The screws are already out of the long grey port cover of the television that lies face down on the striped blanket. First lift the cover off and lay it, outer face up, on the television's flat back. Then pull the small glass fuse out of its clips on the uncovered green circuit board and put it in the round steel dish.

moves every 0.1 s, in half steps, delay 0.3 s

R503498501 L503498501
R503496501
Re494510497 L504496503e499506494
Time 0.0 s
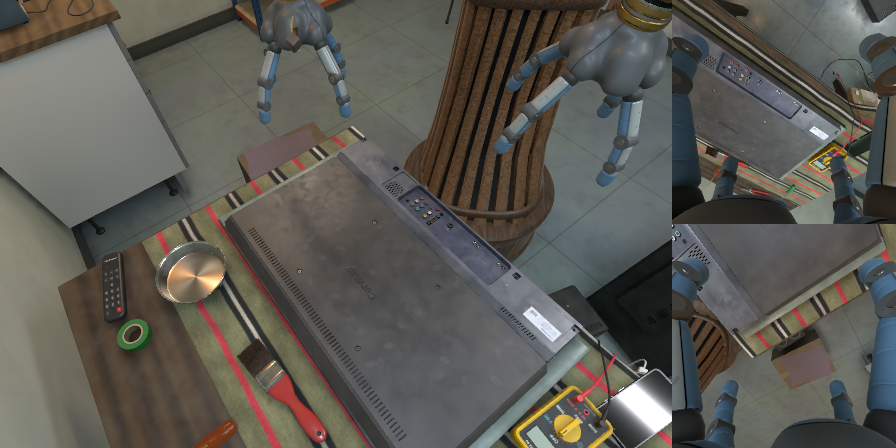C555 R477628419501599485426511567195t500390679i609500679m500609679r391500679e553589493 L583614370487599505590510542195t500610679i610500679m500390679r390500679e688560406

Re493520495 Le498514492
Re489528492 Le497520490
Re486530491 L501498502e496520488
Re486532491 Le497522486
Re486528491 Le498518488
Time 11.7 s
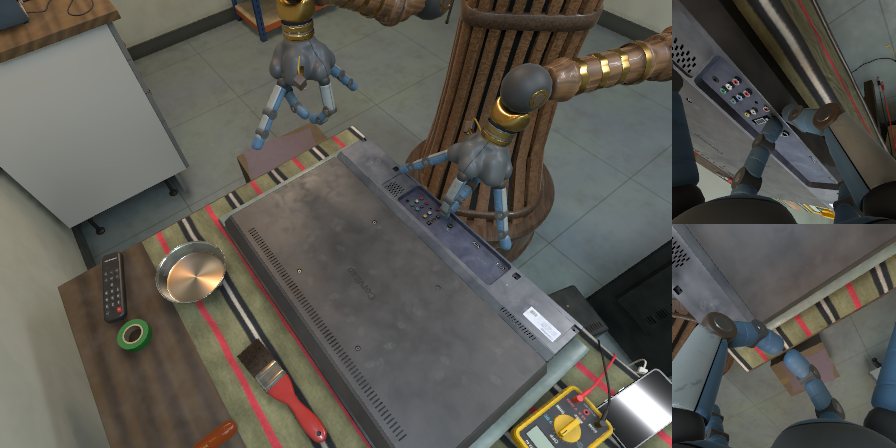C555 R477646419501599485426511566008t500486663i646500657m500514663r354500657e550618491 L553677377467591477564540566007t500511679i640500663m500484682r364500666e675605428

R509490509502472508500 Lt500485491m500528482r497500498
R510490510502468508500 Li499500501m500529481
R510490510504466507500 Lt500484490i497500502m500530480
R510490510504466507500 Lt500483489m499531479
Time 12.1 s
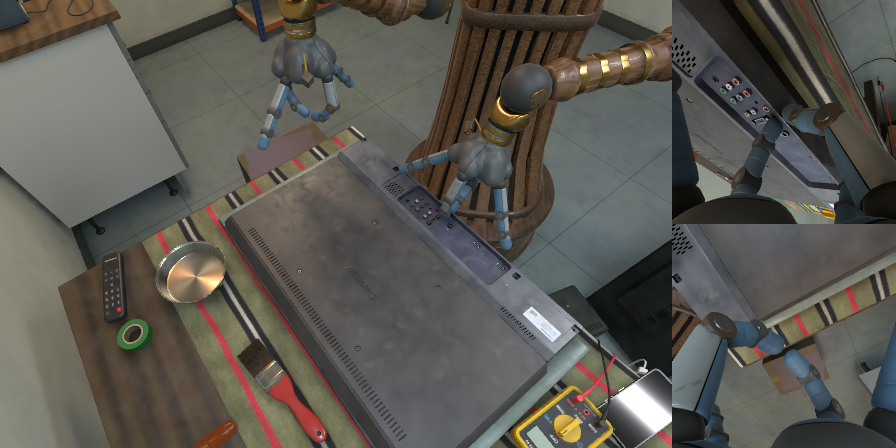C555 R478645420500599485419508558008t500486663i646500657m500514663r354500657e551618492 L553677377467591477564540566006t500510679i639500663m500484682r362500665e675605428

R509492509501472506500 Lt500482489i499500501m499533478r501500500
R506496506500484504500 Li497500502
R505496504502490504500 Lt500481488i498500501m500535476r502500502
R504496503501492502500 Lt500480487i499500500m500536475r506500504
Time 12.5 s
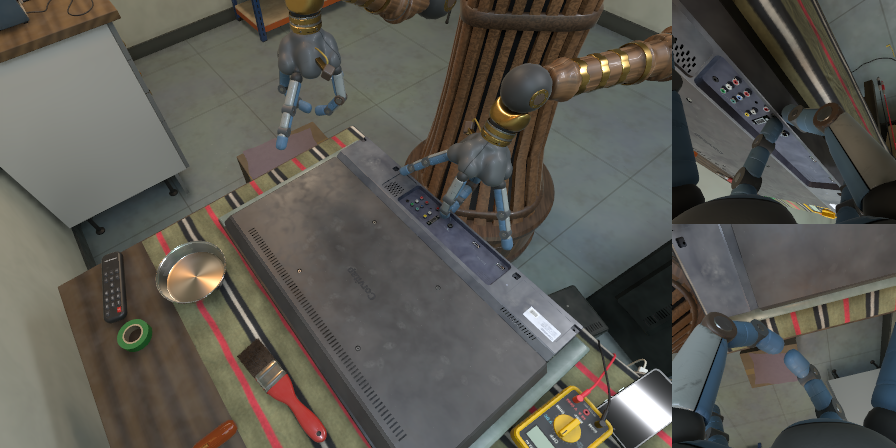C555 R480644422497599487407502535008t500486663i646500657m500514663r354500657e552619493 L553677377467591476564540566006t500510679i635500666m500485681r361500664e675605428

R504496503501492502500 Li498500501m499537474
R503496505501492502500 Lt500479486i496500502m499538473r504500502
R505496504499492503500e495500507 Lt500478486m499539472r504500502
R504496503499492503500 Lt500477485i497500502m499540471
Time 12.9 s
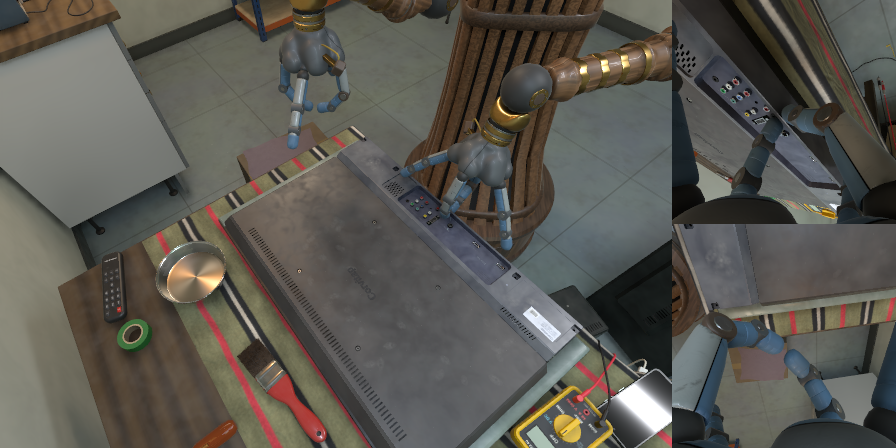C555 R480643422496599487403500525008t500486663i646500657m500514663r354500657e554619493 L553677377467591476564540566006t500510679i633500668m500485681r364500666e675605428

R505496504499490503500 Li498500501m499541470r503500502
R506496503500488504500 Lt500476484i498500501m499542468
R506496503502488504500
R506496503501488502500e497500506 Lt500475483i499500501m499543466r502500501
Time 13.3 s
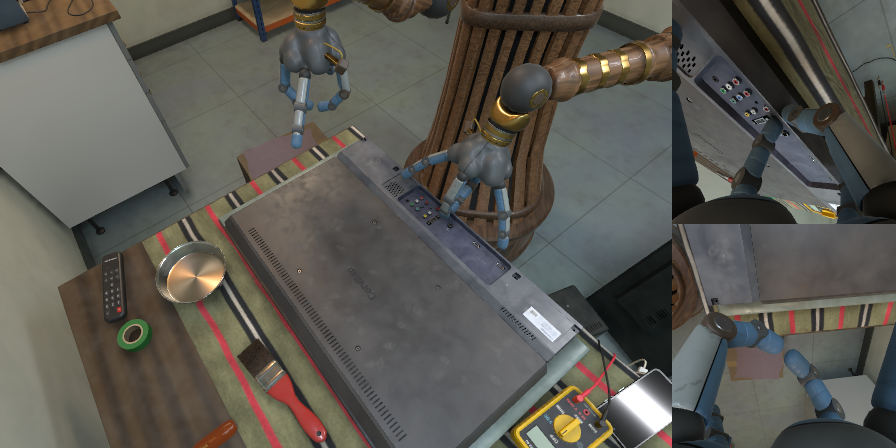C555 R481643423496599487402498521008t500486663i646500657m500514663r354500657e554619494 L553677377467591476564540566006t500510679i629500670m500485682r370500669e675605428

R505496504499492503500 Lt500474482i499500501m499544465r502500501
R505496504499492503500 Li498500501m499545464
R505496504499490503500 Lt500473481i498500501m499546463r502500501
R505496504501490502500 Lt500473480i498500501m499547461
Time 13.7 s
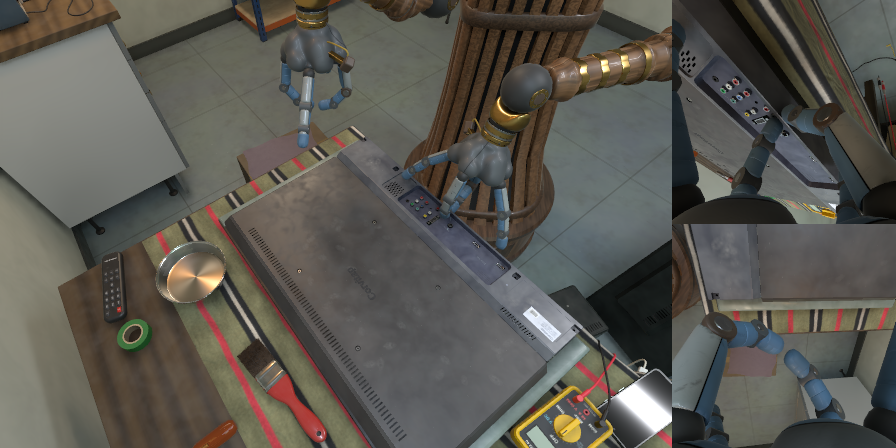C555 R481642423495599488401496514008t500486663i646500657m500514663r354500657e554619495 L553677377467591476564540566006t500510679i627500671m500485682r372500671e675605428

R504496503501492502500 Lt500472480m499548460r502500501
R504496503501492502500 Lt500471479i498500501m499549459r502500501
R505496502501492502500 Lm499549458
R505496502499492503500 Lt500470478i498500501m499550456r502500501
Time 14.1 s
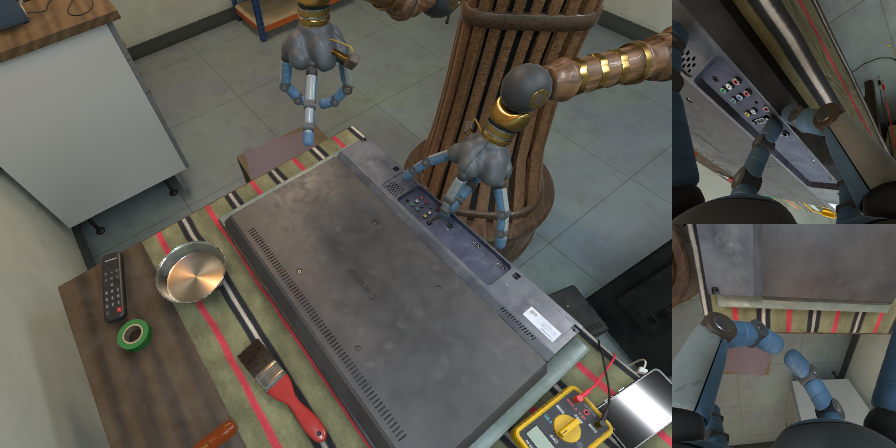C555 R482642424494599488400495507008t500486663i646500657m500514663r354500657e556619495 L553677377467591476564540566005t500510679i625500672m500485681r375500672e675605428

R505498504499492503500 Lt500470477m499551455r502500501
R504498507501492502500 Lt500469477i498500501m499552454
R503496505501492502500 Lt500468476i498500501m499552453r502500501
R504496503501492502500 Lt500468475m499553451r502500501
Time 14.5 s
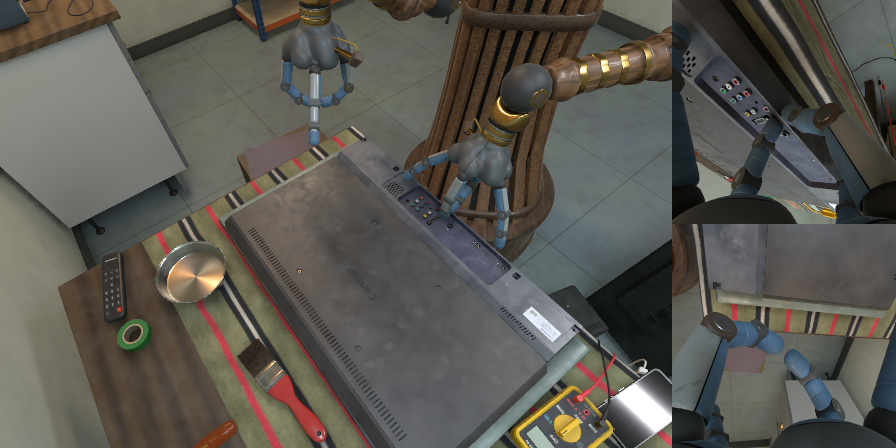C555 R482641424493599487400493501008t500486663i646500657m500514663r354500657e557619494 L553677377467591476564540566005t500510679i624500673m500485681r376500673e675605428

R505496504501492502500 Lt500467475i498500501m499554450
R505496504501490502500e498500505 Lt500467474m499555449r502500501
R505496504502488504500 Lt500466473i498500501m499555447r502500501
R506494503500484504500 Li498500501m499556446r502500502
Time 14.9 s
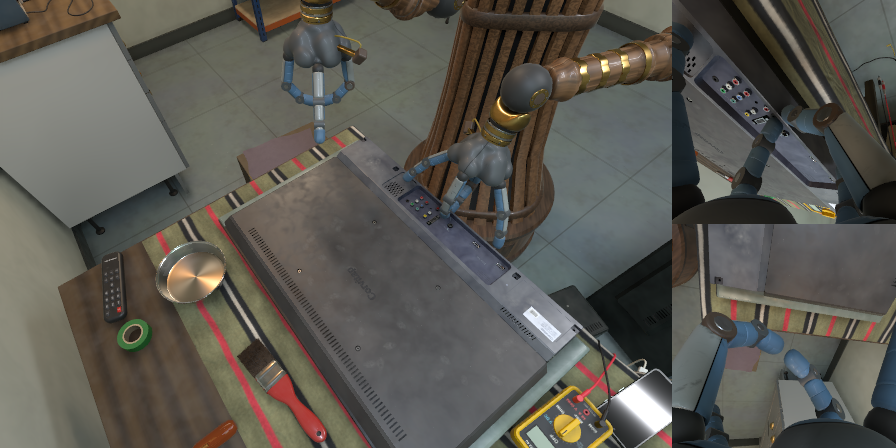C555 R482641425493599487400492495008t500486663i646500657m500514663r354500657e558619494 L553677377467591476563541566005t500509678i622500674m500485681r378500674e675605428

R507494505500484504500e500500509 Lt500465472i497500502m499556445r502500501
R506496506502488504500e496500509 Lt500465471m499557443r502500501
R507494505502484504500e494500510 Lt500464471i497500502m499558442r502500501
R506492508503478505500e497500511 Lt500464470m499558441
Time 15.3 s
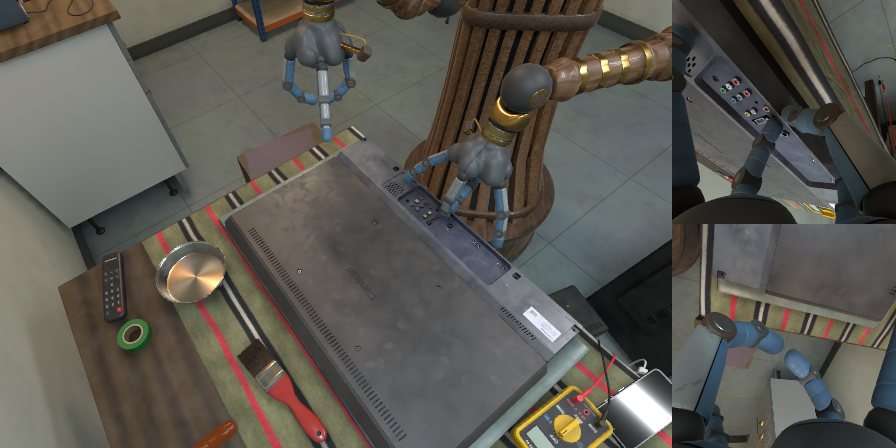C555 R483640425492599487402490486008t500486663i646500657m500514663r354500657e559619495 L553677377467591476563541566005t500509678i621500674m500485681r380500675e675605428

R507492510503474505500e499500512
R510490510504472507500e500502513 Lt500463469i496500502m499558440r502500501
R511490512505466509500
R511486512503460510500
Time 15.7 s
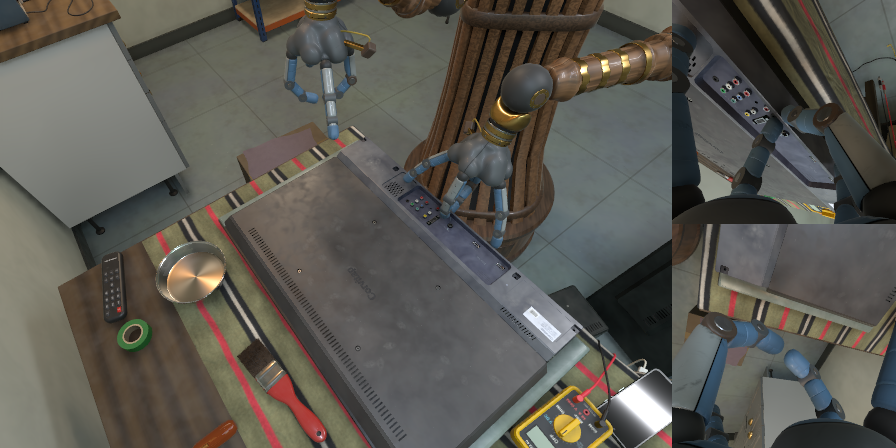C555 R484640426491599487403488479008t500486663i646500657m500514663r354500657e559619496 L553677377466591476563541566005t500509678i620500675m500485681r382500676e675605428

R511486512503460510500
R509490513502466508500
R510492510504468507500
R510490510504466507500
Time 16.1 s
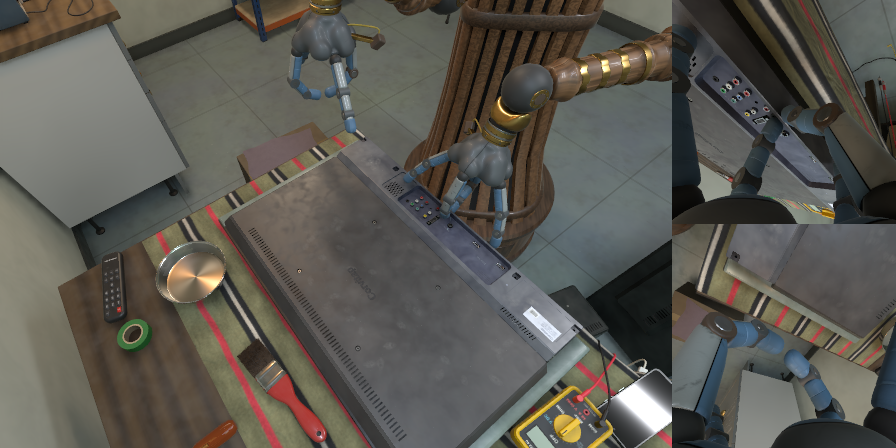C555 R485638428489598487411484458008t500486663i646500657m500514663r354500657e560619499 L553677377466591476563541566005t500509678i619500675m500485681r383500677e675605428

R510490510502466508500
R510490510502466508500
R510492510502470508500
R510492510502474508500
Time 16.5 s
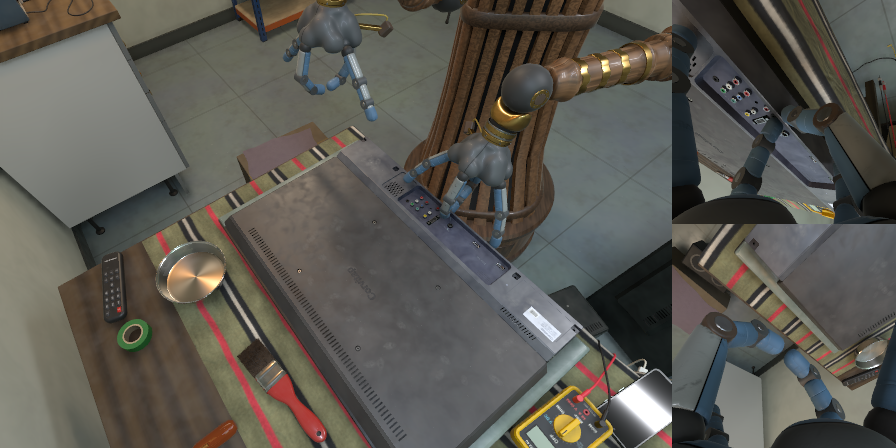C555 R487636430487598486426480435008t500486663i646500657m500514663r354500657e562619501 L553677377466591476563541566005t500509678i619500675m500485681r384500677e675605428

R506492508503478505500
R505496504502486504500
R504498503501494502500 Lt500464470m499559439r501500500
R504498503500498500500
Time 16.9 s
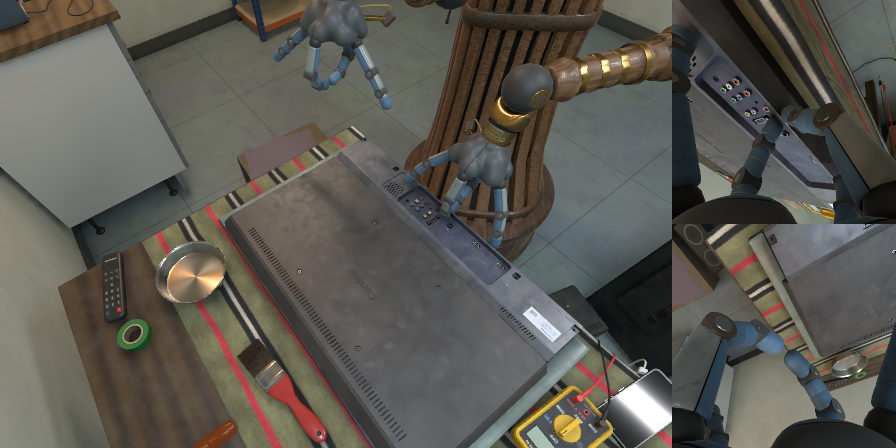C555 R488635432484597484445478420008t500486663i646500657m500514663r354500657e565619504 L553677377466591476563541566005t500509678i619500676m500485681r384500677e675605428

hold
hold
L502500504
L502496504503500496500
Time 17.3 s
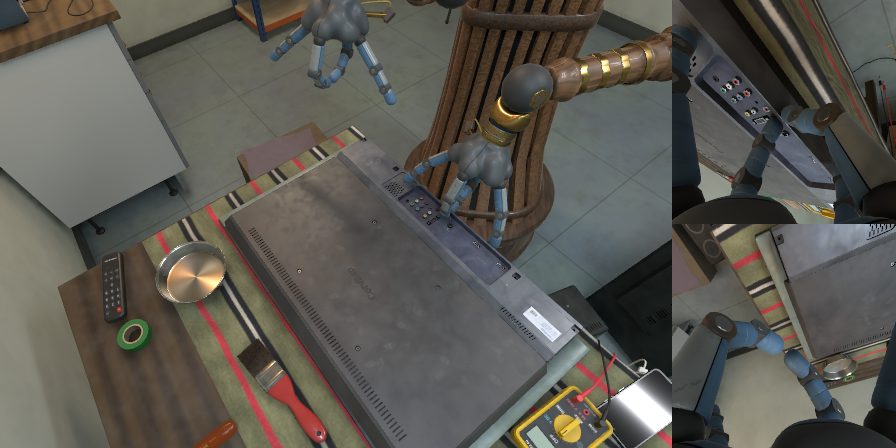C555 R489634433484597483451478416008t500486663i646500657m500514663r354500657e566619505 L553677377466591476563541566005t500509678i619500676m500485681r385500677e675605428

L502494504504500495500
L502492504
L502488504
L502484504
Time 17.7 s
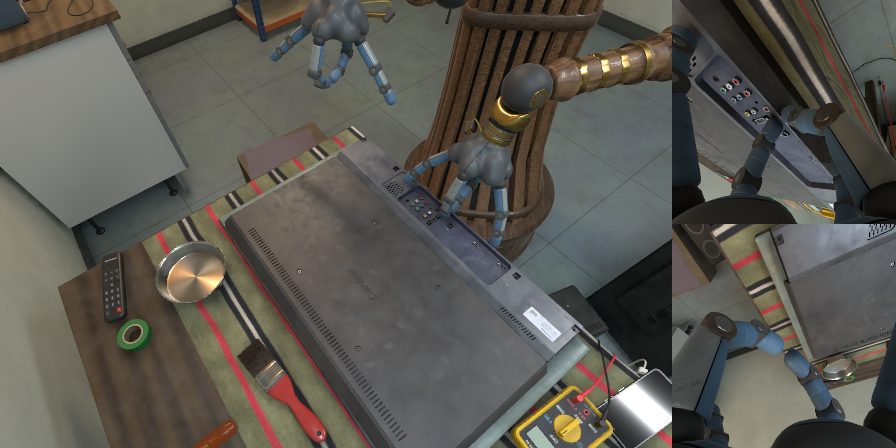C555 R489634433484597483451478416008t500486663i646500657m500514663r354500657e566619505 L553677377467591476563540566005t500509678i619500676m500485682r385500677e675605428

L502480504m499559437
L501476502t500463468i497500501m500553446
L504476503
L503484501
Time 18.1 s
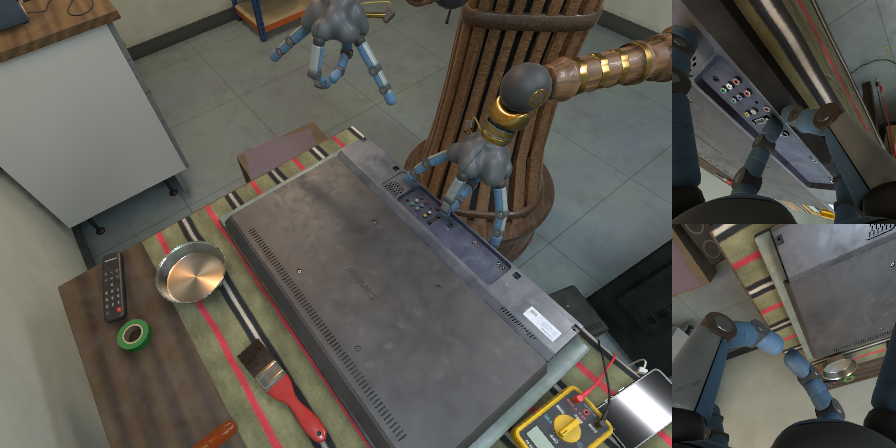C555 R489634433484597483451478416008t500486663i646500657m500514663r354500657e566619505 L553677377468592478564538567000t500508678i618500676m500489679r385500677e675605427

L502486499
L502482499500500500500e500492487
L503482501
L504480503
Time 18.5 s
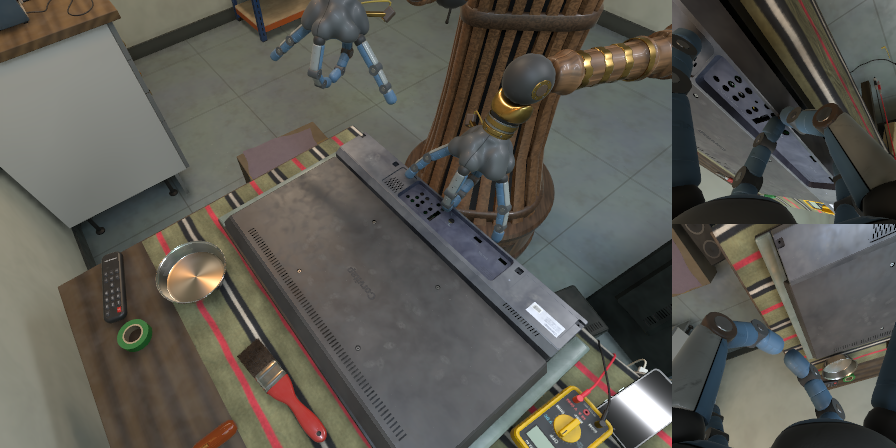C555 R489634433484597483451478416008t500486663i646500657m500514663r354500657e566619505 L553673378468592478564538567000t500508677i616500677m501489679r385500677e675604426

L502468504
L500452500
L488448490
L473452478
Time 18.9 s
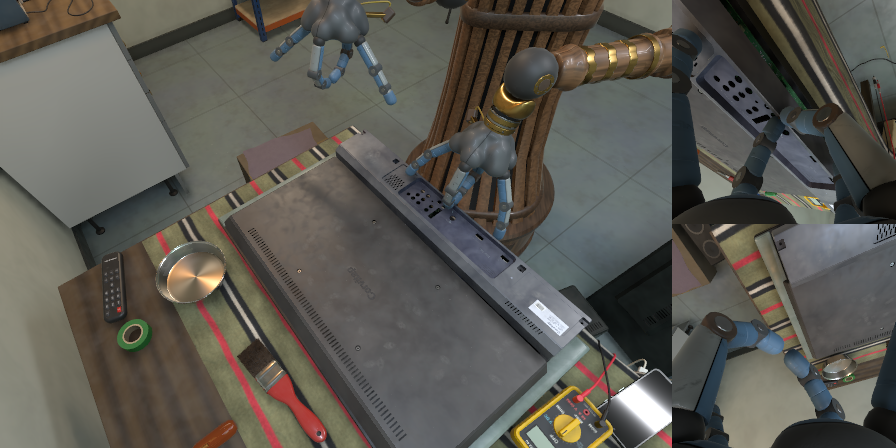C555 R489634433484597483451478416008t500486663i646500657m500514663r354500657e566619505 L553669378469592479564537567000t500508677i615500677m501489679r385500677e675603425

L448472462
L426492446e426444442
L416500440e415438446
L417500438e408438459
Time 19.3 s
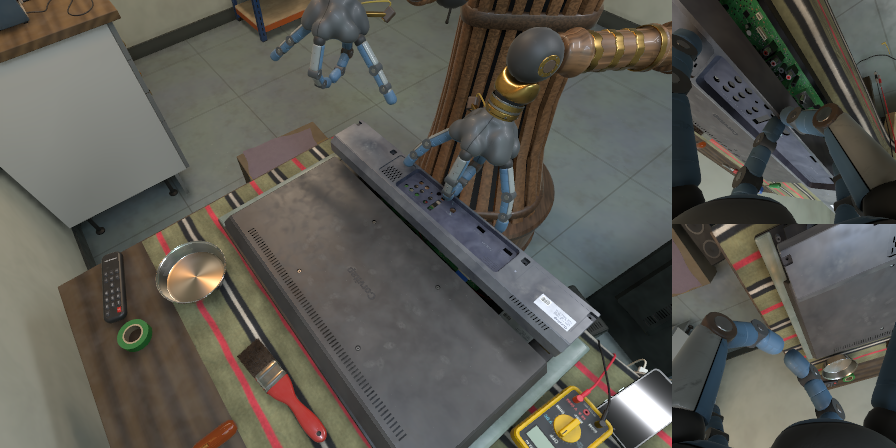C555 R489634433484597483451478416008t500486663i646500657m500514663r354500657e566619505 L550660375469592478564537567000t500508677i615500677m501489679r385500677e672600420

L419500441e403436470
L422500442t500464469m498553445e398434482
L433502450e403440493
L448508462
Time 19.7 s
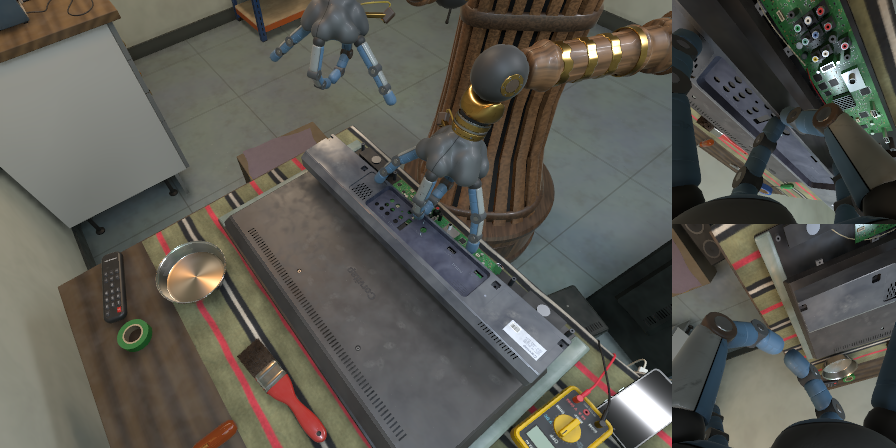C555 R489634432484597484451478416008t500486663i646500657m500514663r354500657e566619505 L532660362469593479565537567000t500508677i615500677m501489679r385500677e653587409

L468514474
L485518485
L496520493
L502524499
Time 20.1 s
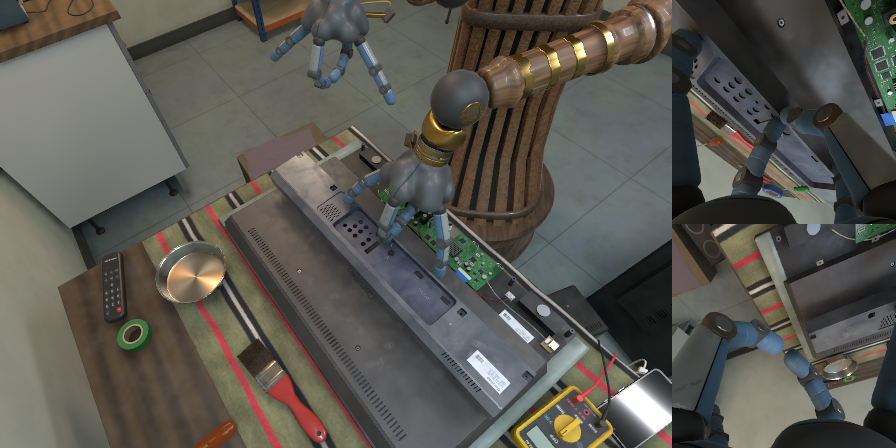C555 R489634433484597483451478416008t500486663i646500657m500514663r354500657e566619505 L517661351469593479565537567000t500508677i615500677m500489679r385500677e632574407

L503524501
L501522502
L504520503
L504518503
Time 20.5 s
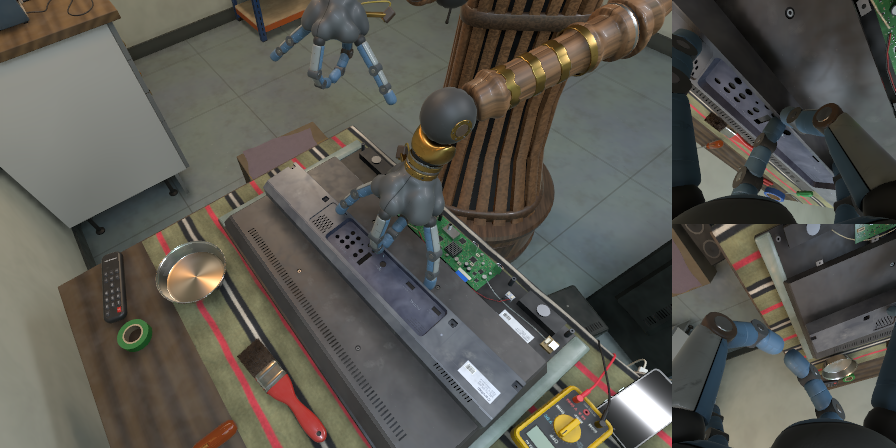C555 R489634433484597483451478416008t500486663i646500657m500514663r354500657e566619505 L514666349469593479565537567000t500508677i615500677m500489679r385500677e626571409

hold
L506512503m500553446
hold
hold
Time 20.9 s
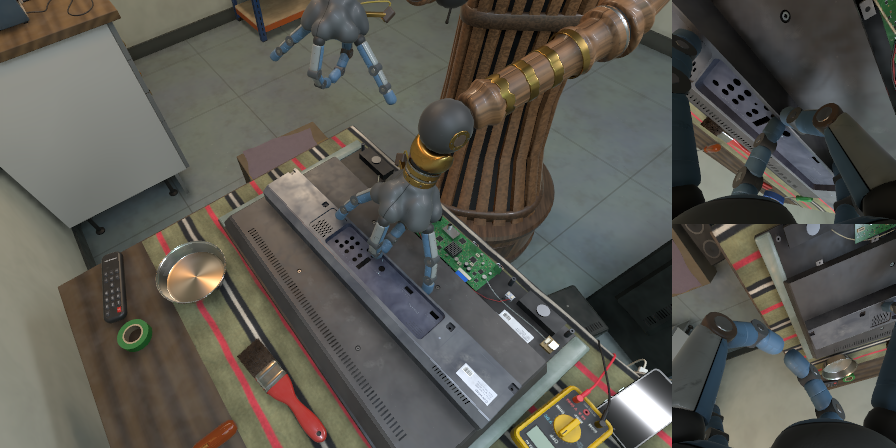C555 R489634433484597483451478416008t500486663i646500657m500514663r354500657e566619505 L513670349468592479564538567000t500507677i616499677m500489679r385500677e623571411

L503498501500500500500
hold
hold
hold
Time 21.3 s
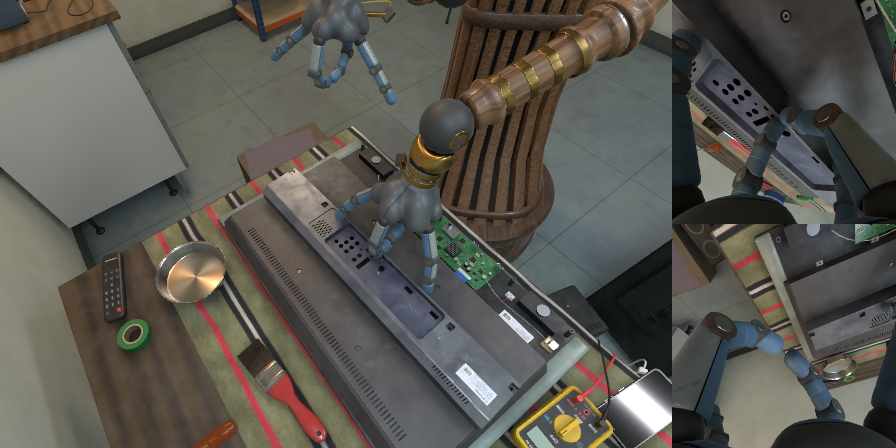C555 R489634433484597483451478416008t500486663i646500657m500514663r354500657e566619505 L513670349468592478564538567000t500507677i616499677m500489679r385500677e623570411

L505498504
hold
L504496503
hold
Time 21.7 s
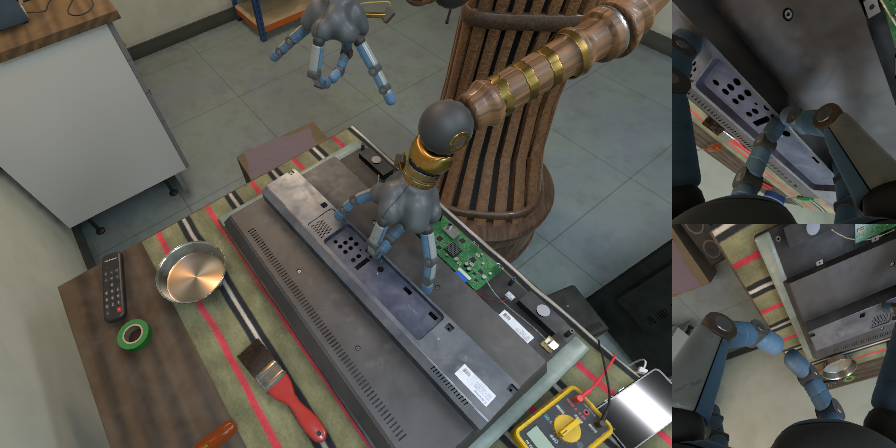C555 R489634433484597483451478416008t500486663i646500657m500514663r354500657e566619505 L513670348467592479564538567000t500507677i616499677m500489679r385500677e623571411

hold
hold
L504496503
hold
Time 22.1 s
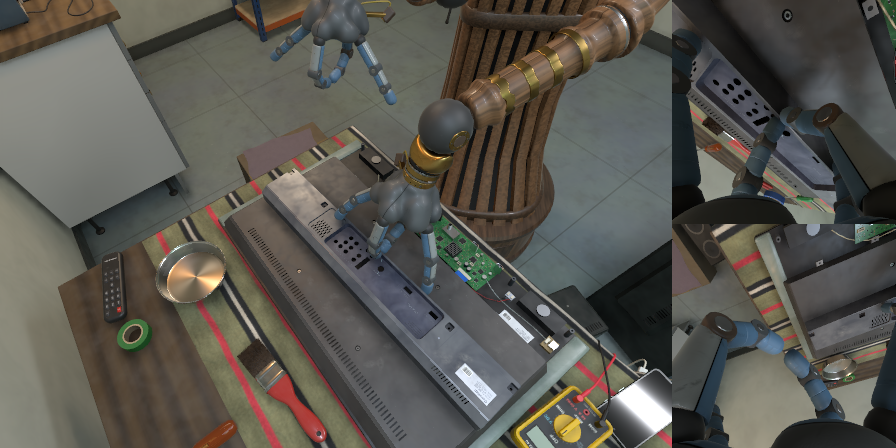C555 R489634433484597483451478416008t500486663i646500657m500514663r354500657e566619505 L513670349468592479564538567000t500507677i616499677m501489679r385500677e623571411

hold
hold
Lt500473480m499542465
Lt500492495m500514492
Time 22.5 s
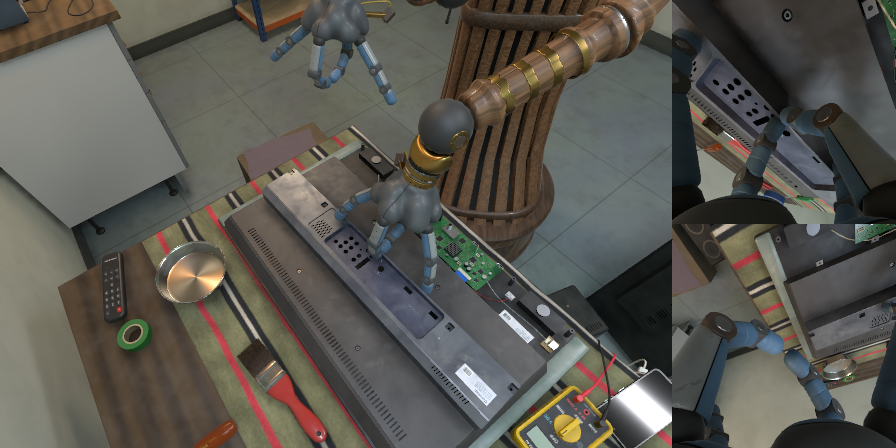C555 R489634433484597483451478416008t500486663i646500657m500514663r354500657e566619505 L513670349468592479564538567000t500507677i616499677m500489679r385500677e623571411

Lt500501500m500499500
Lt500501500
Lt500501499m500499499
Lt500502499m500499499
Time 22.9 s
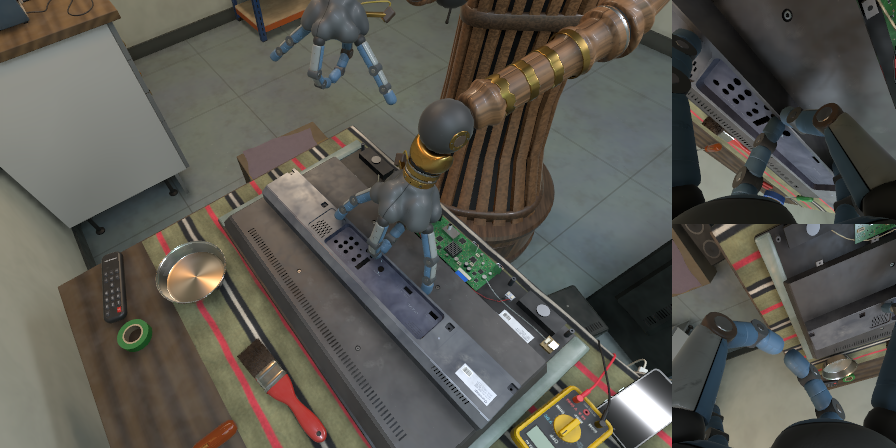C555 R489634433484597483451478416008t500486663i646500657m500514663r354500657e566619505 L513670349468592479564538567000t500508677i616499677m500489680r385500677e623571411

Lt500507500i507500497m500494499r493500497
Lt500513501i513500494m500490499r484500491
Lt500510501i522500487m500492499r483500491
Lt500505501i522500485r484500490
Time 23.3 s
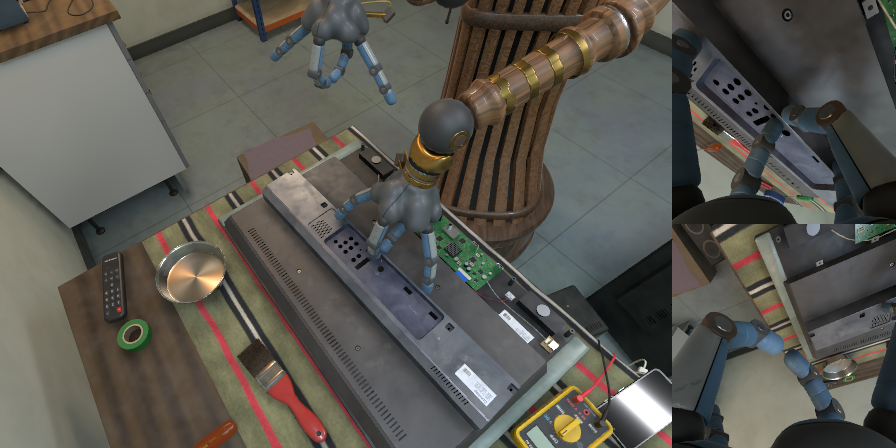C555 R489634433484597483451478416008t500486663i646500657m500514663r354500657e566619505 L513670348468592478564538567005t500511677i616500677m500486680r385500677e623571411

L504496503t500501501i514500490r487500491
L505488504499500498500i509500492m500500501r488500491
L506474503i505500496r491500493
L508448502
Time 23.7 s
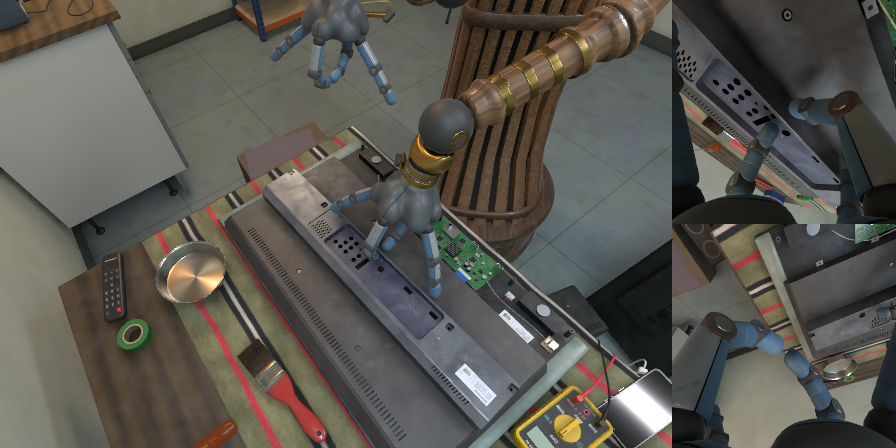C555 R489634433484597483451478416008t500486663i646500657m500514663r354500657e566619505 L513670349468592478564538567025t500522678i636500666m500478678r367500668e623571411

R504500500 L514430497
R513504491 L531424486r499500499
R525512480 L550430475499498498500r499500499
R538522464 L571442462499496498500e564504466
